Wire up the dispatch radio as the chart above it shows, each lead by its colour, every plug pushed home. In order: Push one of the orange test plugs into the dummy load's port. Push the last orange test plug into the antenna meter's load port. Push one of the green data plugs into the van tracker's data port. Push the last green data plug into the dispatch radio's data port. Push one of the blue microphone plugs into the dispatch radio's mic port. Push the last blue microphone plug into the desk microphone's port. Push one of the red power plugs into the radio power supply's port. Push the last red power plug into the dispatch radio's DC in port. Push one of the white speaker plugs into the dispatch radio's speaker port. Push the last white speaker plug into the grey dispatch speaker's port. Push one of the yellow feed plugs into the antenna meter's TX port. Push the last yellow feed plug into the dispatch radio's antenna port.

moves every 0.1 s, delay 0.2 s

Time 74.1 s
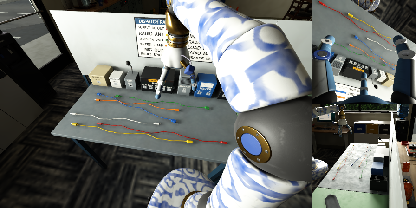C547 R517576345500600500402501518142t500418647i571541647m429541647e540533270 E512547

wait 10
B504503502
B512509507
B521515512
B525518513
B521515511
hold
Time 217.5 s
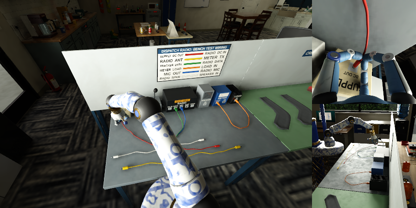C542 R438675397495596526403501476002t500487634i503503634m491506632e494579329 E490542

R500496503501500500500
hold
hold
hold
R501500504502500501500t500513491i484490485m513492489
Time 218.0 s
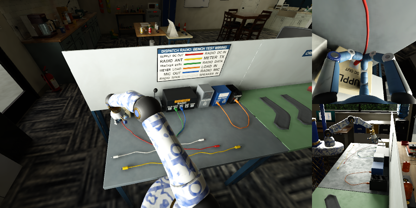C542 R438673397495596527403501477001t500488633i503503633m492506632e494578329 E490542

R501500504506500501500t500513490i483489484m514491488
R501499504507500501500
R500499506506500501500
R500499508505500501500i483489484
R499499509t500513491
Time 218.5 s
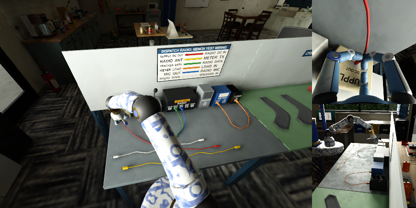C542 R438673397493594533403501477001t500488633i503502633m492505632e494575327 E490542

R499500510
R499499510t500511493i486491488m510493491
R499499511i485490487m511493490
R499499513t500512492i484490486
R500501502500500500500i484490485m512492489
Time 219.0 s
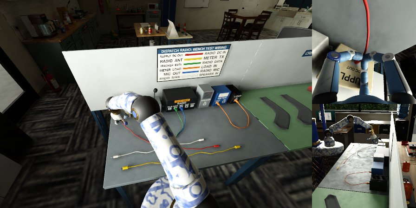C542 R437673399493593536403502477001t500488633i503502633m492506632e493575327 E490542

Rt500513491i483489485
Ri483489484m513491488
R500499503t500512492i484490486m512492490
Rt500513491i483490485m513492489
Ri483489484m513492488
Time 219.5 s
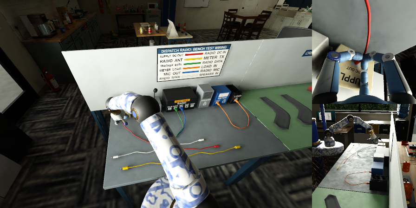C542 R438673398493593536403502477001t500488633i503502633m492505632e493575326 E490542

hold
R501499502t500511492i487492487m510493490
R501499500t500503496i499499495m502498496
Rt500495499i511505499m494503500
R500500500t500493500i514506500m492504501
R500500499t500493501i515507501m492504502
R500499498t500496501i508504501m492503502
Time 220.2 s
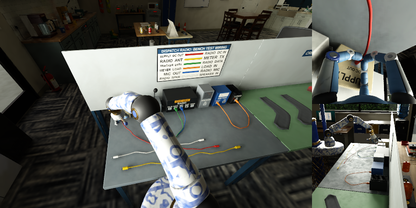C542 R438673398493593536403502477007t500486632i507505631m490506631e493574325 E490542

R500499497t500499500i502501500
R500499496i499500500m495501501
R500498495
R500496494m501500500
R500492493
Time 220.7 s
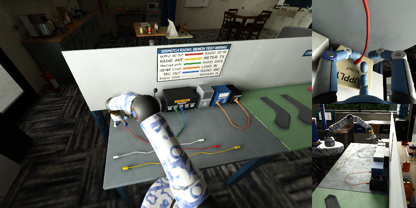C542 R438673396493593536403502477024t500480632i517510632m481510633e493573325 E490542

R500486493t500498500i502501500m501500499
R500483489i503501500m499501499
R502484484t500498500m499501500
R508484477500501500500
R515482471499503500500
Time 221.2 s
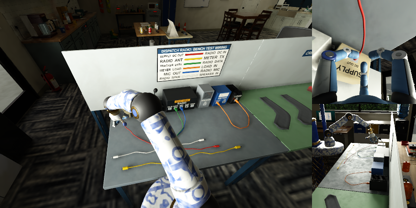C542 R438667392493593536403502477026t500479632i518510632m482510632e494569322 E490542

R528483471498508500500
R542488476497513500500
R553493482496516501500
R559496486495518501500
R561497488495519501500
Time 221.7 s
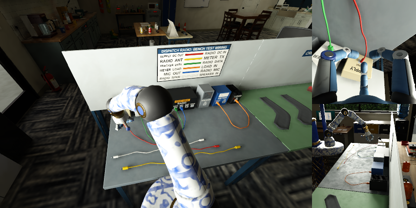C542 R452659379497594535401500490027t500478632i519511632m481511633e501555311 E490542

R562497489494520500500
R562497488494520500500
R562498489495519501500
R562498488495519501500
R562497489495519500500
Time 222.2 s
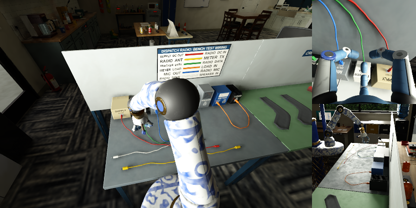C542 R484657373505596527403498524027t500478632i519511632m481511633e514545304 E490542

R561498489495519500500
R561499488495519501500
R561501488496519502500
R561503488497519502500
R561506488497519503500
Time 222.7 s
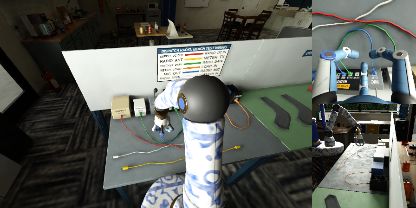C542 R516657367510598517416499555027t500478632i519511632m481511633e526540299 E490542

R561508488497519503500
R561508489497519503500
R561508489498519503500
R561508489498519504500
R561509488498519504500
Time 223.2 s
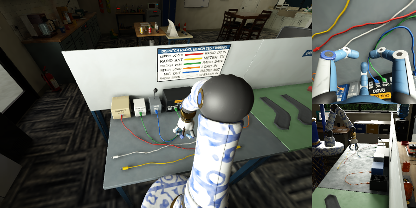C542 R548660361508599508440498580027t500478632i519511632m481511633e535540298 E490542

R561509488498519504500
R561508488498518503500
R558509488498518503500
R554511489498517503500
R543514491498513502500
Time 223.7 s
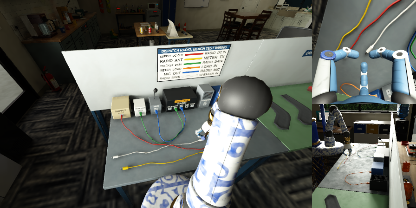C542 R579665355503600503470498595027t500478632i519511632m481511633e548543303 E490542

R530517494499509501500
R516519497500505500500
R506520499500502500500
R500514500
R499506500
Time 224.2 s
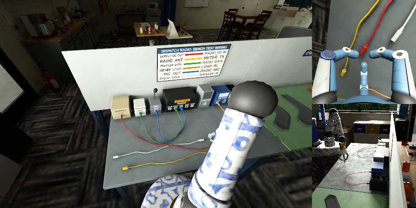C542 R596673352499600500488500599027t500478632i519511632m481511633e560550310 E490542

hold
hold
R490502502500499499500
R482506502500498499500
R485509502
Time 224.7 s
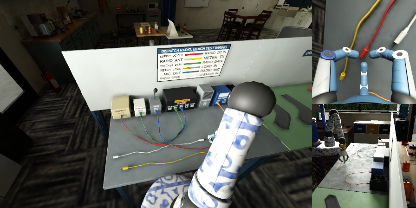C542 R596676352500600500488500599027t500478632i519511632m481511633e561551312 E490542

R494511501t500503500i498499500m502498500
R499509500t500506500i496498500m504497500
R500506500m504497500
R500503500t500504500i496498500m505498500
Rt500503500i496498500m505498500
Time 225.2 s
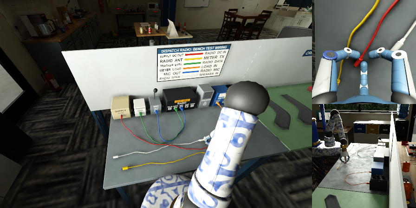C542 R591680352500600500486500599023t500481632i518510632m483510633e559553314 E490542

Rt500503500i496498500m505498500
Rt500498500i496498500m500499500
Ri496498500m499500500
Ri496498500
Ri496498500
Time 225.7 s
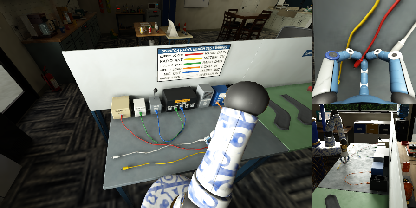C542 R591681353500600500486500599012t500484633i511507632m488507633e560553314 E490542

Ri496497500
Ri496497500
Ri496497500
Rt500504498i497498497m505497497
Rt500508496i493496493m509494494
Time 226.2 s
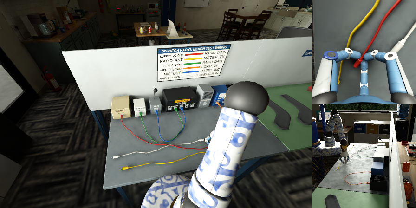C542 R591681353500600500486500599009t500483632i506503633m488507633e560553314 E490542

Rt500510495i491495491m512493492
Rt500507496i492495493m508495494
Rt500507497m507495495
R500499500t500505498i494496496m505496497
R500491500
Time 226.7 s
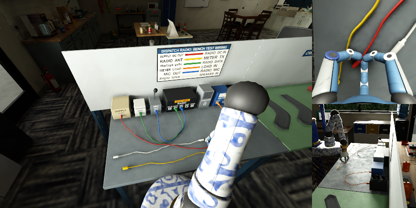C542 R591681352500600500486500599002t500486631i504503631m493505630e560553314 E490542

R500481500t500506497i493496495
R498470501500498500500
R494462504500495499500
R484464513501487498500i492495494m506495495
R473473522501479497500t500507496i491494493m507494494
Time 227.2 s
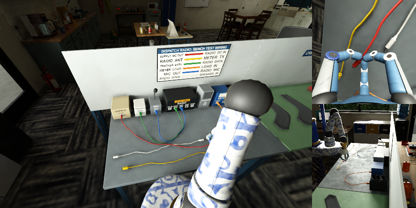C542 R590672353501600501485500599002t500486632i504503632m493505631e557549311 E490542

R464483530501471496500t500508496i490494492m508494494
R458490535502465496500t500509495i490493491m509494493
R455494537503463496500t500508495i491494492m508494494
R454495538503463495500t500509495i489493491m509494493
R454497538504462496500
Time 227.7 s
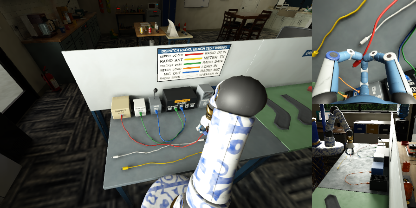C542 R574661367505600505441499581002t500487632i504503632m493505631e548545306 E490542

R454498538504462497500
R456500537505463497500m509493493
R455502537506463498500
R457503537506464499500
R460505536505466499500
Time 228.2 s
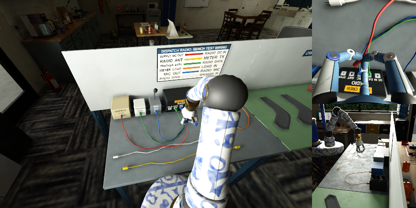C542 R550660386505599516403501526002t500487632i504503632m493505631e543547312 E490542

R467507531505472499500
R476509525504480500500
R485511519503488500500
R490514516502492501500t500508495i490494492m508494493
R494517514t500507496i491494493m507495495
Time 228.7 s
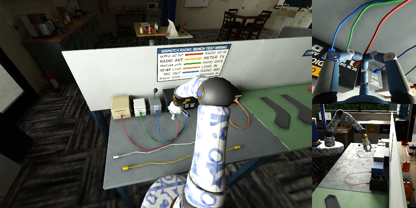C542 R532664402497597523403503476001t500487632i504503632m493505631e543554321 E490542

R497519512500499500500t500506496i492495494m506495495
R498518511
R498516510
R500510506
hold
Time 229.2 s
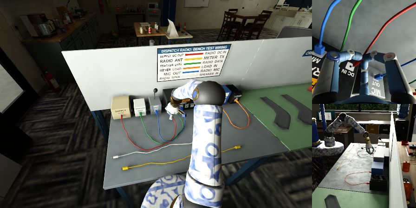C542 R529673409496597523404503471002t500487632i504503632m493505631e543562329 E490542

R500500500501500500500
hold
hold
R500498503499499500500
R500496507499498500500
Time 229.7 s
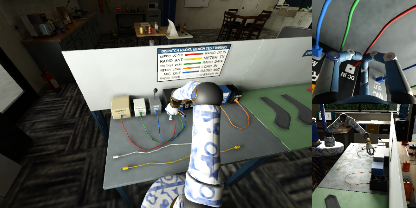C542 R529675410495597524404503471002t500487632i504503632m493505631e543564331 E490542

hold
hold
Rt500505497i493495495m504496496
Rt500504498i495496496m503497497
R500499501
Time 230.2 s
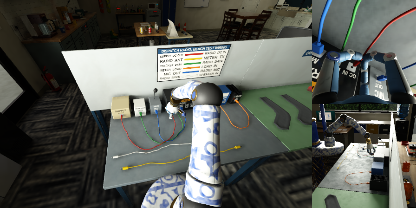C542 R529674412495597523405503469002t500487632i504503632m493505631e543565332 E490542

R500499503
R500499504499499500500
R500500504
R499501504
R498501504
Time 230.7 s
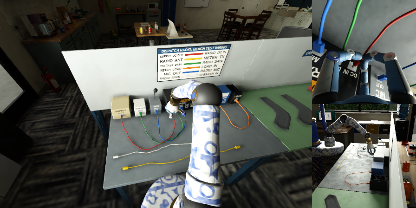C542 R529674413495597522405502469002t500487633i504503633m493506632e544566332 E490542

R498501504
R498500505
R499500506
R499499505501500500500t500505497i493495495m505496497
R499497504503500500500t500506496i492495493m506495495
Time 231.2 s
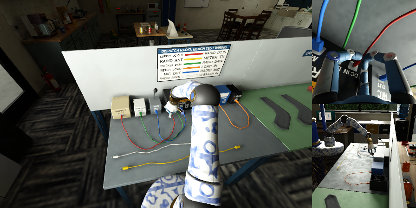C542 R528674415495597522405502469002t500487633i505503633m493506631e543568334 E490542

R499496504504500500500t500507496i490494493m507494495
R499496504503500500500t500508495i489493491m508494493
Rt500509494i488493490m508493492
Rm509493492
hold
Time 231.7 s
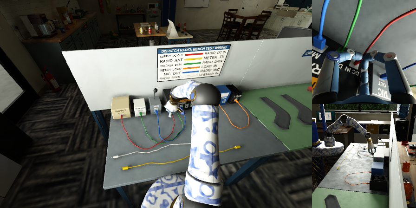C542 R528673416495596526405503469002t500487632i505503633m494506631e543567334 E490542

hold
R500500503503500501500t500512492i485491487m512491489
R499500503506500501500i484491486m513491488
R499499504507500501500
R498499505505499501500t500512492
R499499507503499501500
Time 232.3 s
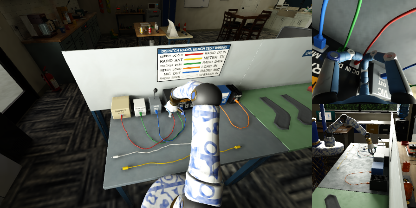C542 R528673416494596528405503469001t500487632i505503632m494505631e543566333 E490542

R499499508
R498498508
R497498510501500500500
R497498511
R496498513
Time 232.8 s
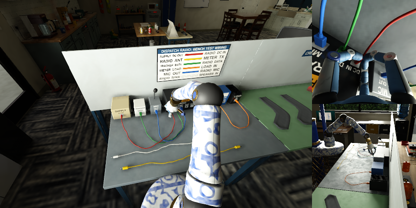C542 R528673417493594534405504469001t500488632i505503632m494505631e544565333 E490542

R499500501
hold
hold
hold
hold
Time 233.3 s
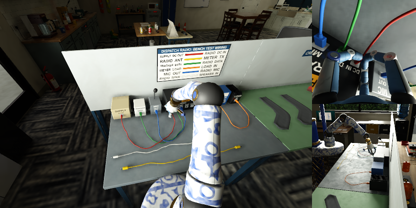C542 R528673417493594534405504469001t500488632i505503632m495505631e544565331 E490542

hold
R499499501t500510493i486492488m510492490
R499499499t500504497i496498495m502497496
Rt500496499i507504499m493502500
R500499499t500494501i512507501m490505502
R500499498t500494501i513506502m491504502
R500499497t500496501
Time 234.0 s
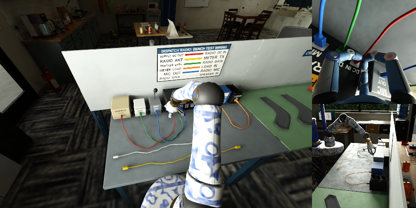C542 R528673416493594534405504469004t500486632i506504631m493505630e544564331 E490542

R500499496t500499500i503502501
R500499495
R500498495i499500500
R500496495
R500490494
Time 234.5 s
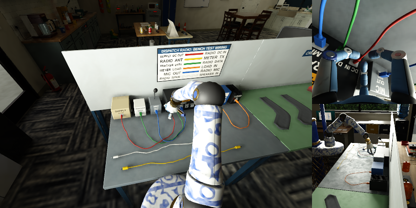C542 R528673415493594535405504469022t500481633i517510633m484509633e544563330 E490542

R500484492t500497500i502501500m497502500
R501483487
R501484481
R499483472499497499500
R494481464499494499500
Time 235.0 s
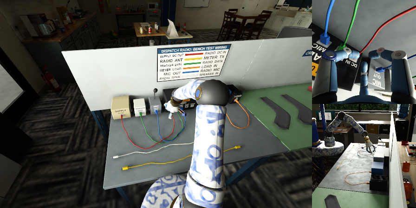C542 R528667411493594535405504469026t500479633i518511633m482510633e544558326 E490542

R480483461497488498500
R466488460496482498500
R455493462494478497500
R451495463494476497500
R449495463494475497500
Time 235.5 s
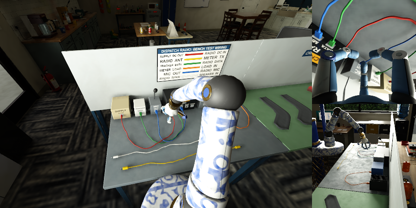C542 R521659393490595531411505454028t500478633i519511633m481511633e543548313 E490542

R448496462494475497500
R448498462494475496500
R448500463495475496500
R449503464496475496500
R449506463496475495500
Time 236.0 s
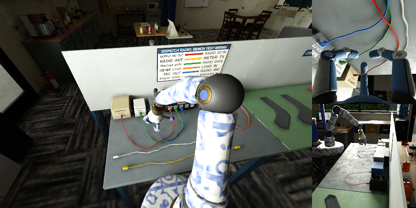C542 R495657372486598516439505421028t500478633i519511633m481511633e537544308 E490542

R449509463497475495500
R449511463498476495500
R449512463498476495500
R450512464498476494500
R452513466498477495500
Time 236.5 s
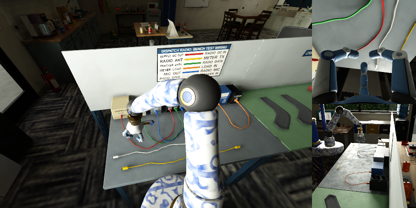C542 R469660352491599506480504402028t500478633i519511633m481511633e526547311 E490542

R457515468498480496500
R467517476499485497500
R478519484499490498500
R490520492499495499500
R497519498500498500500
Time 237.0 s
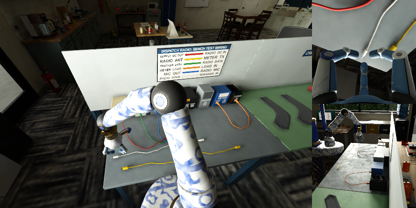C542 R447668335499600501518501402028t500478633i519511633m481511633e509555317 E490542

R500512500
hold
R501500500
hold
hold
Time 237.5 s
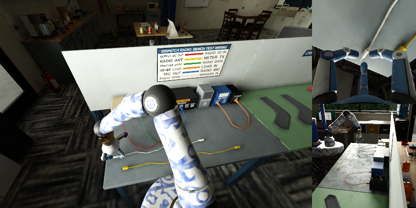C542 R444676333500600500523500403028t500478633i519511633m481511633e505560319 E490542

hold
R500499502
R500499504499501500500
hold
hold
hold
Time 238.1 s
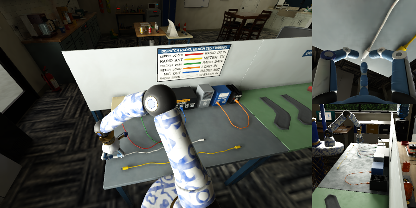C542 R444675334500600500522500402028t500478633i519511633m481511633e505560320 E490542

R499500500501499500500
hold
hold
hold
R501499500
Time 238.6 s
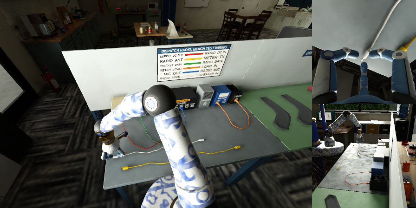C542 R444675334500600500522500403028t500478633i519511633m481511633e505560320 E490542

R501499500499499500500
hold
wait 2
R500500500500501500500
hold
hold
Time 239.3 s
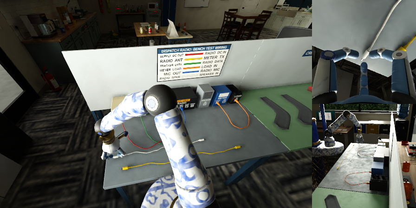C542 R444675334500600499523499403028t500478633i519511633m481511633e505560320 E490542

R500501500501500500500
hold
hold
hold
R511503495
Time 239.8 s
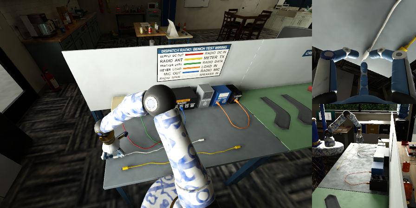C542 R444676334500600500522500403028t500478633i519511633m481511633e505560320 E490542

R519507492500499501500
R515510493
R505512498t500504500i497498500m502499500
R500510500t500506500i495497500m504497500
R500506500
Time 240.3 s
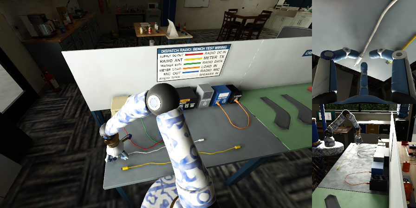C542 R449679332499600500523500403028t500478633i519511633m481511633e507558319 E490542

R501502500t500504500i495497500m504497500
R500501500t500504500i495497500m505498500
Rt500504500i495497500m505498500
Rt500499500i495497500m505498500
Ri495497500m499500500
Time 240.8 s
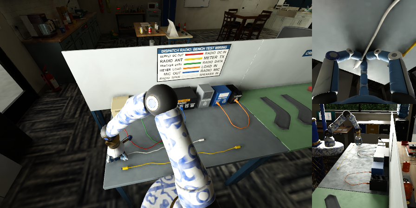C542 R450681332499600500523500403014t500485633i512507633m486508633e506560320 E490542

Ri495497499
Ri495497499
Ri495497499
Ri495497500
Rt500502499i499499499m502499499
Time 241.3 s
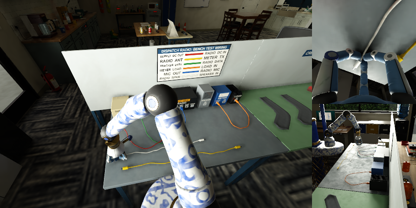C542 R450681332499600500523500403009t500484633i506503633m487508633e506560320 E490542

Rt500505497i496497495m506496496
Rt500509495i492495491m510494493
Rt500507496i492495493m508495495
hold
R500498500t500504498i495497496m502498499
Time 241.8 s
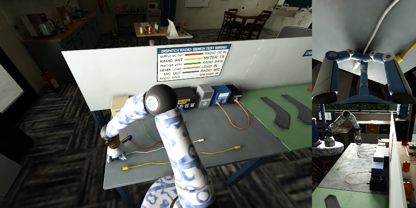C542 R450681332499600500523500403002t500486632i503502632m491505630e506560320 E490542

R500489500
R501479500
R504468502500501500500m503498498
R509462506500503500500
R521466513500507500500t500505498i494496496
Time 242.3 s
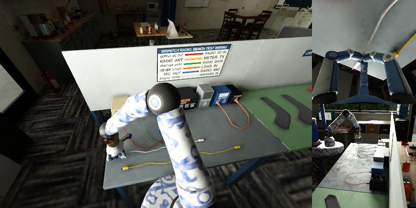C542 R450675332499600500523500403003t500486632i503502632m491505631e508558319 E490542

R534476520500512501500t500506497i493495495m504497497
R545487526500515502500t500507496i492494493m506496496
R550493530500517502500t500508495i490494492m507495495
R552496532500518502500t500505497i494496495m503497498
R554497532500519502500m503498498
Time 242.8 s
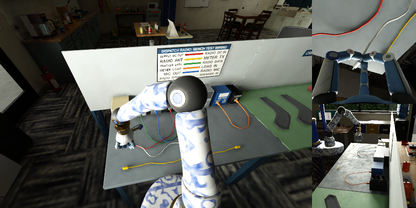C542 R465662342497600501505501400002t500486632i503503633m491506631e521548312 E490542

R554497532501519502500i494496496
R554497531501519502500
R553497531501519502500
R553497532501518502500
R553497532501518502500
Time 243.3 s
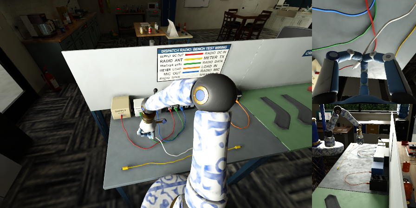C542 R492661359493600503471501404002t500486633i503503633m491506631e536545310 E490542

R553498531501519502500
R553499531501519501500
R553499532502519501500e514506505
R553500532503519501500i493495495m504497497
R553501531503519501500t500506497i492494494m505496497
